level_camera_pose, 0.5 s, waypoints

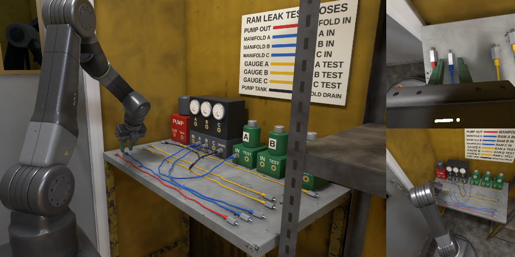R -271 344 1115, -32 85 43, 80 0 60, 25. Base. Camera 376, 0 23 97, 100 0 0
R432586529468585543580500560025 B500500500

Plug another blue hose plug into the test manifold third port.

R431590531468585542580500560025
